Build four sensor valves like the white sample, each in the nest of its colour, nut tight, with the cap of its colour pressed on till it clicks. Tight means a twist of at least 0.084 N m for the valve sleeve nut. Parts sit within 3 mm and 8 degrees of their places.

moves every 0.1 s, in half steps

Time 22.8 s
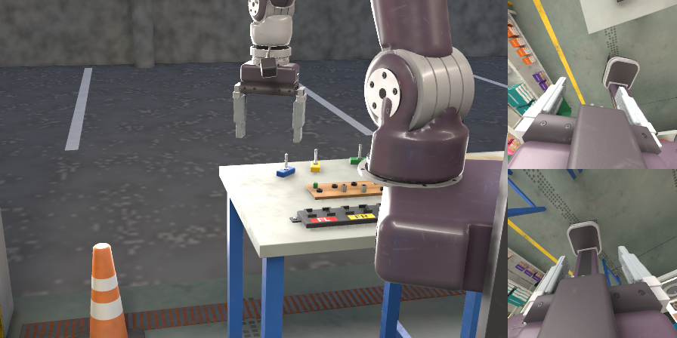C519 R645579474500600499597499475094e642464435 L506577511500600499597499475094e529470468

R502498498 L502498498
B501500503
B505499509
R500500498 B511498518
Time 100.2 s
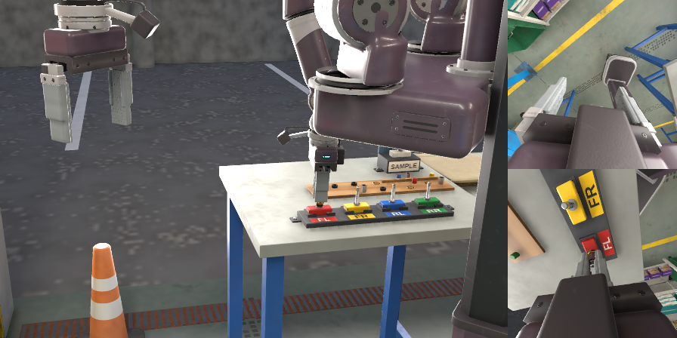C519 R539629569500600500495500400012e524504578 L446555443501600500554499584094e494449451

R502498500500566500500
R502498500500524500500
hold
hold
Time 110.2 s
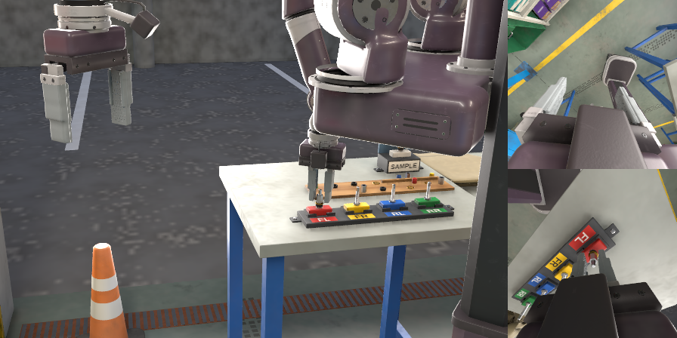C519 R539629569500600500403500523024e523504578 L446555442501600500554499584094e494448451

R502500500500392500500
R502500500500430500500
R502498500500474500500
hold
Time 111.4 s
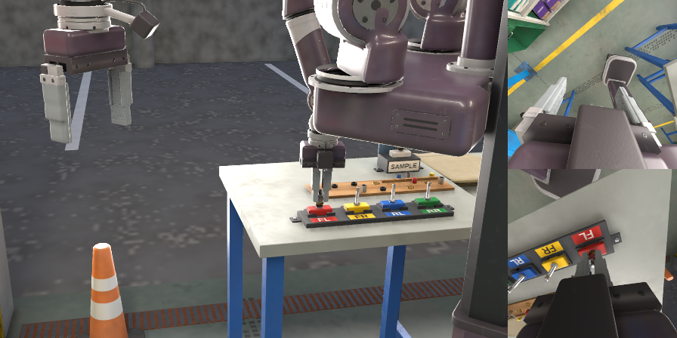C519 R539629569500600499400500505012e524504579 L446555442501600500554499584094e494448451

R502500502502612500500
R502500500500618500500
R502500500500618502500
R504500500500620500500
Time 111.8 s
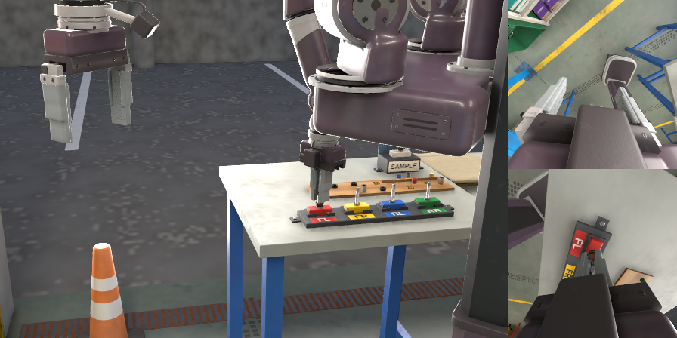C519 R539629569500600500439500579012e524504578 L446555442501600500554499584094e494448451

R504500500498618500500e494502504 Le500502500
R504500500498618500500
R504500500500618500500
R504500500500620500500
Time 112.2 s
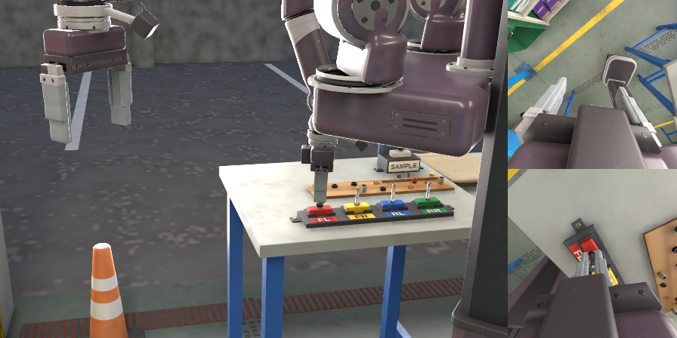C519 R538629569500600500522500598012e523504578 L446555442501600500554499584094e494448451

R504500500500618502500
R504500500498618502500
R502500500498620500500
R502500500498618500500
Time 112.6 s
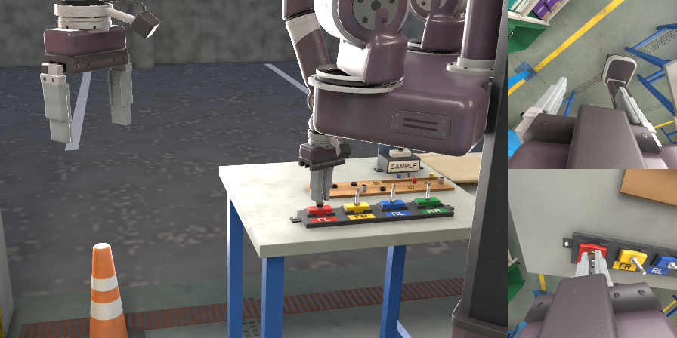C519 R539629569501600500589499545012e524504578 L446555443501600500554499584094e494448451

R502500500500618502500
R502500500500616502500
R502500498500618502500
R502500500500618502500
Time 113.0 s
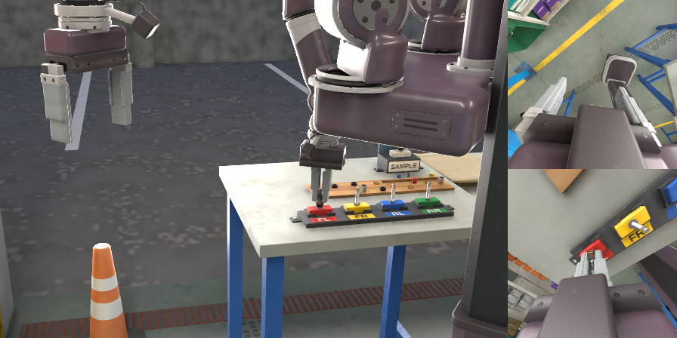C519 R539629569500600500592500461012e524504578 L446555443501600500554499584094e494448451

R502500500498618502500
R500500500498618502500
R500500500500620500500e492504502 Le500502500
R500500500500620500500
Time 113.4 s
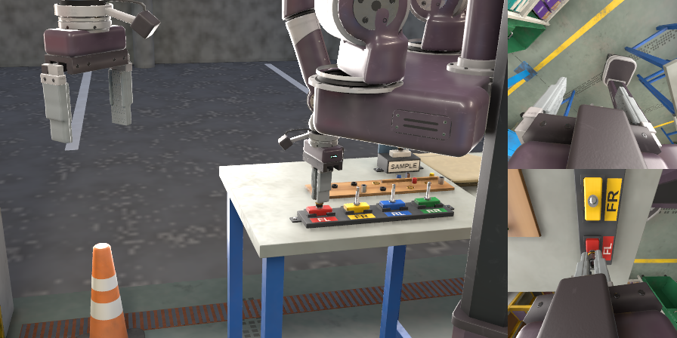C519 R539629569501600499529499404012e523504579 L446555442501600500554499584094e494449451

R502500500500618502500
R502500500502610502500
R502500500502570500500
R502500500500528500500
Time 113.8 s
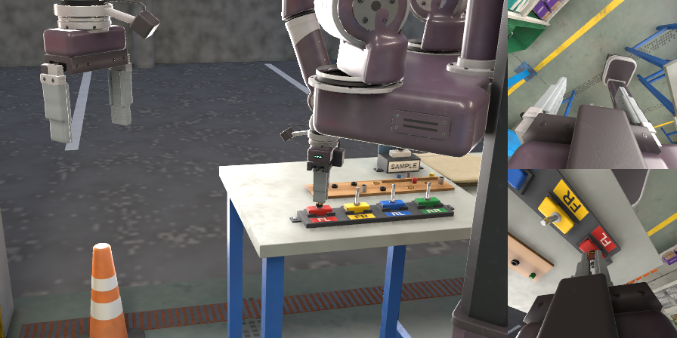C519 R539629569501600500467500406012e523505579 L446555442501600500554499584094e494449451

hold
hold
R502500500500498500512
hold
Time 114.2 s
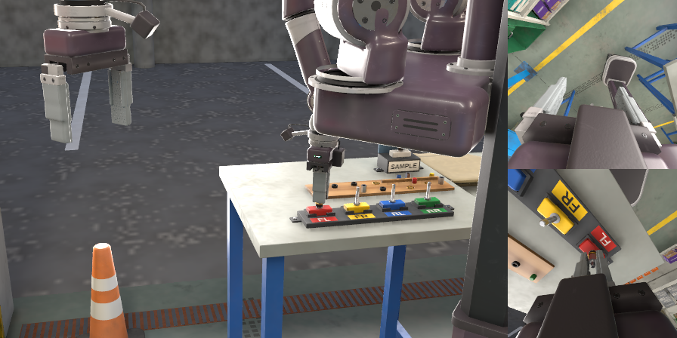C519 R539629569500600499467500406025e523505579 L446555442501600500554499584094e494449451

hold
hold
R502498500500492500500
R502498500500452500500
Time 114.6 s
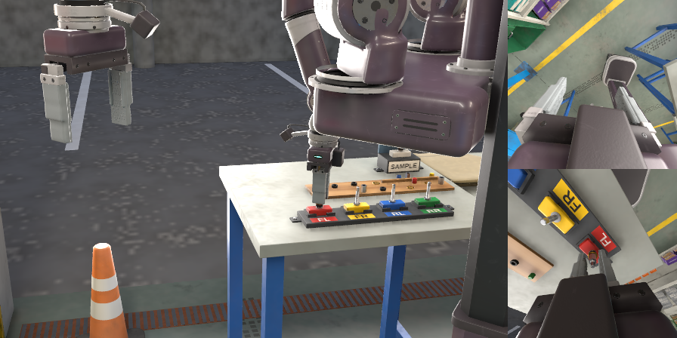C519 R539629569501600500473500404024e523505579 L446555442501600500554499584094e494449451

R502498500500408500500
R502500500500386500500
R502500500500382500500
R502498500500382500500
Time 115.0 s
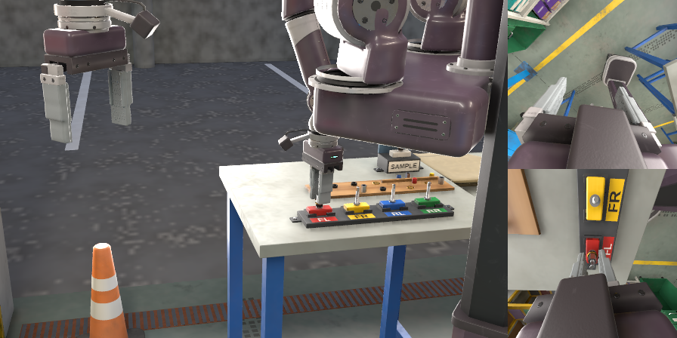C519 R539630569501600500552500415024e523505578 L446555442501600500554499584094e494449451

R502498500500382500500
R502500500500382500500
R502500500500382500500
R502498502500382500500
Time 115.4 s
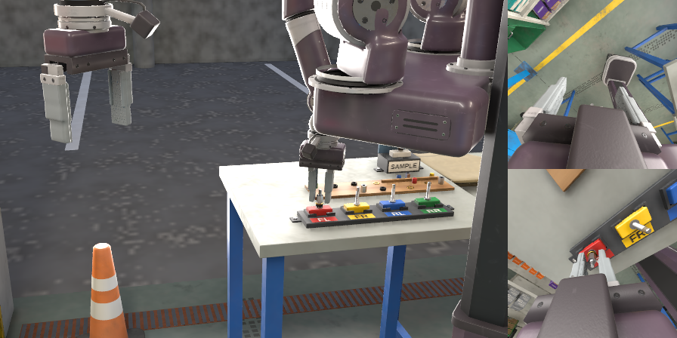C519 R539630569500600500599500485024e523505578 L446555442501600500554499584094e494449451

R502498502500380500500
R502498500500382500500
R502498500500384500500
R502500500502382500500
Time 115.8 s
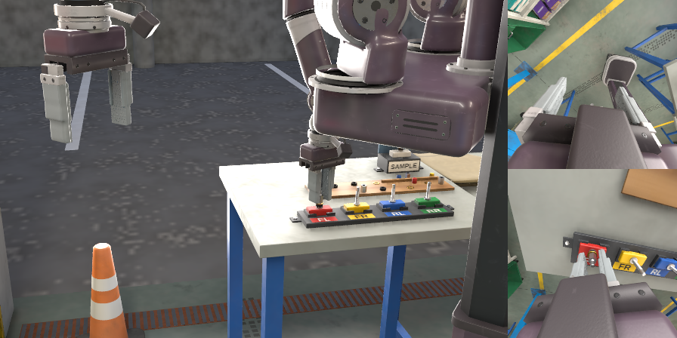C519 R539629569500600500575500566024e524504579 L446555442501600500554499584094e494449451

R502500500502382500500
R502498500500382498500
R502498500500382498500e494500504 Le500502500
R502500500500382500500
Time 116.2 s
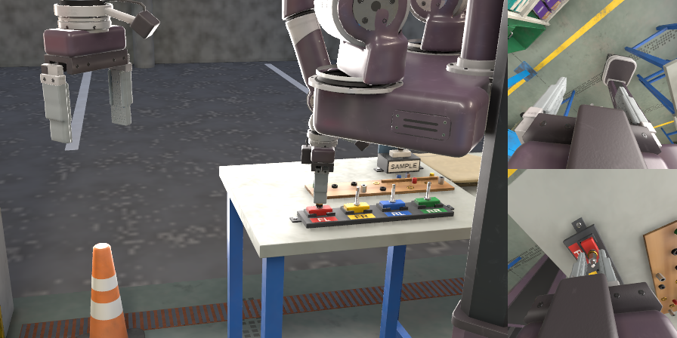C519 R539629569500600500498500600024e524504579 L446555442501600500554499584094e494449451

R504500500500382500500
R502498500502382500500
R502498500502382500500
R502500500500382500500
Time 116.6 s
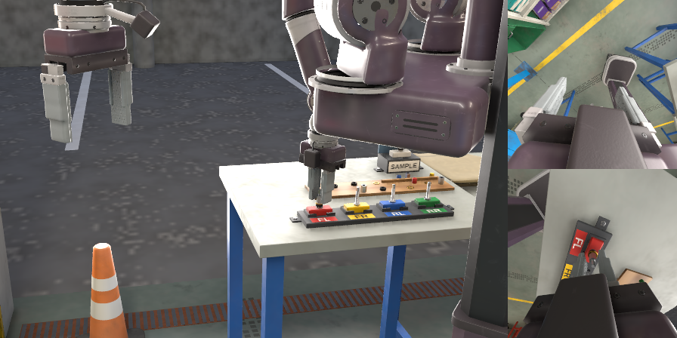C519 R539629569500600500422500563024e523505579 L446555442501600500554499584094e495449451

R502500500500382500500
R504498500502382500500
R502498500502390500500
R502498500500428500500
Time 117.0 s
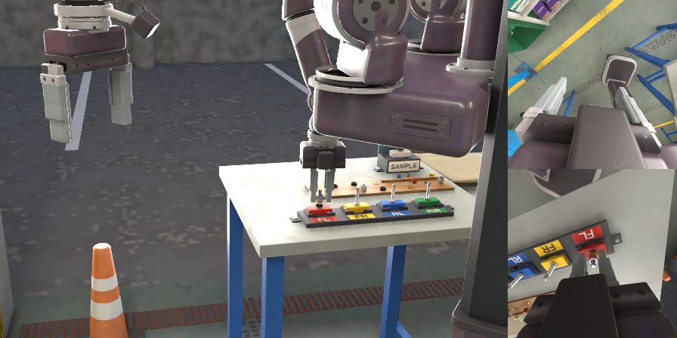C519 R539629569500600500401500487024e524505578 L446555443501600500554499584094e495449451

hold
R502500500500496500500
R502500500
hold
R502498500500502500476
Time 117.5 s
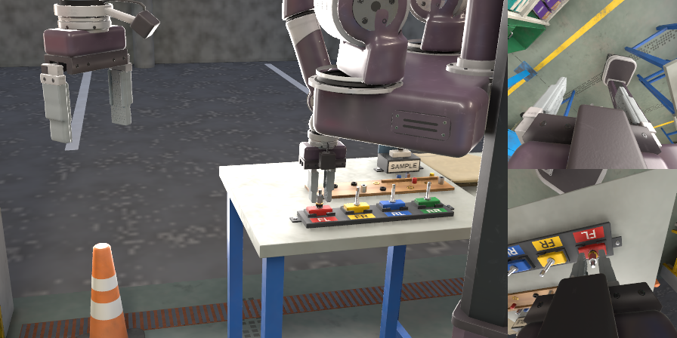C519 R539630569500600500402500481024e524505578 L446555442501600500554499584094e495449451

hold
hold
hold
R502498500500506500500
